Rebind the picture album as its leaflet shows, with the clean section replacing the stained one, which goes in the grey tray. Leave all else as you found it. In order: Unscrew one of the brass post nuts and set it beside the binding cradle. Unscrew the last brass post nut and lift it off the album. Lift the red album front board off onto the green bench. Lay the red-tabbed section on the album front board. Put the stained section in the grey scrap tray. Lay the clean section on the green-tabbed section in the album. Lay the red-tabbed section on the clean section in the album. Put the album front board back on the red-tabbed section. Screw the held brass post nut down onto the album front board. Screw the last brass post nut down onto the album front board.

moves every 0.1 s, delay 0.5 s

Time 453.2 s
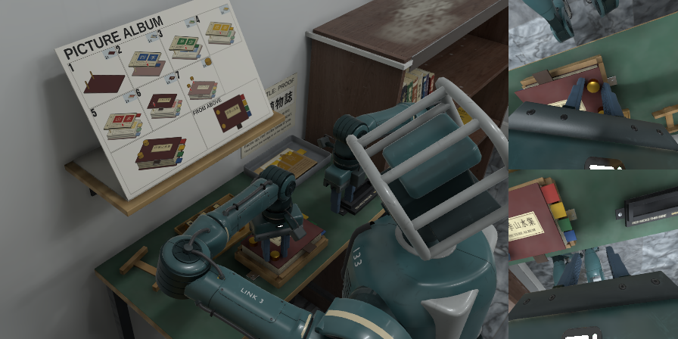C538 R555719493500600500568500574046e614681536 L513728459501600500408501461032e471668397

L500500500500448500500
L500500500500449500500e505488500
L499500501500452500500
L500499500500470500500
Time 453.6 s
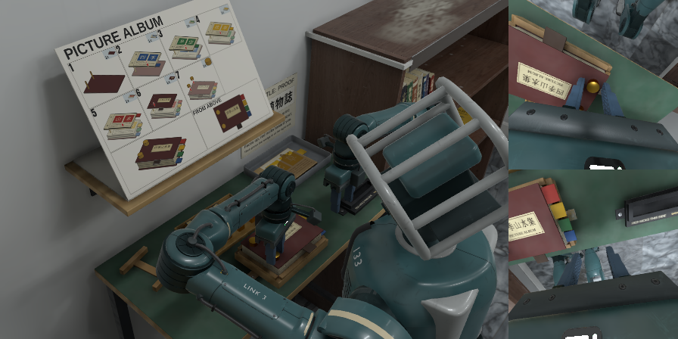C538 R555719493500600500568500574046e614681536 L513728459500600500462500408032e472664397

hold
hold
hold
L500500500500505500468
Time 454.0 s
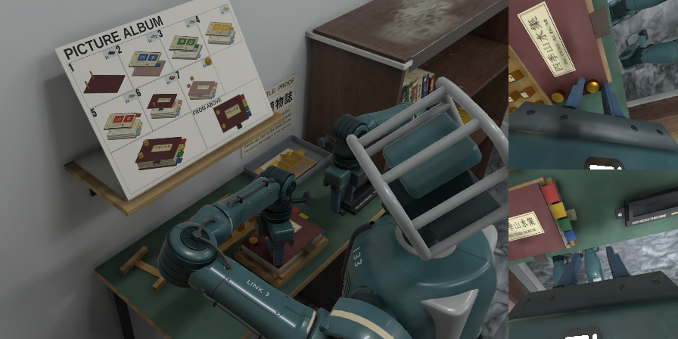C538 R555719493500600500568500574046e614681536 L513728459500600500537500407032e474660397

L500500500500512500500
L500500500500530500500
L500501500500547500500
L500501500500553500500e496510500
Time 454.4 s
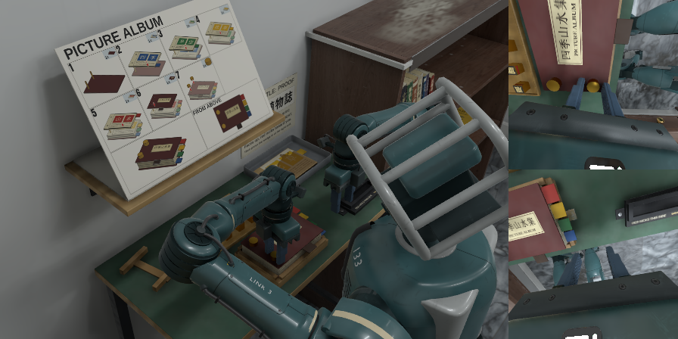C538 R555719493500600500568500574046e614681536 L513728459500600500560500420032e475658396

L500501500500555499500
L500501500500556499500
L500501500500553499500e497509500
L500501500500540500500
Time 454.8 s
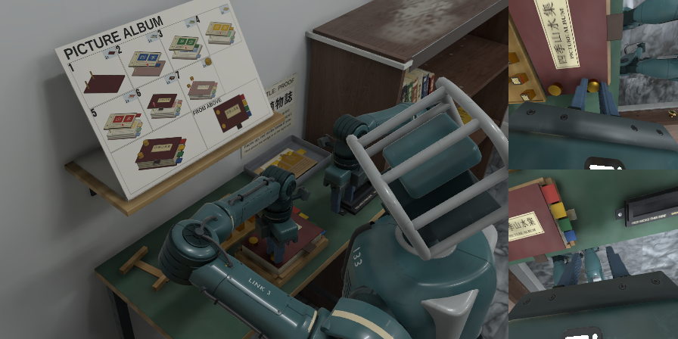C538 R555719493500600500568500574046e614681536 L513728459500600500540500408021e474660397

L500501500500526500500
L500501500500520500500
L500501500500518500500
L500501500500518500500
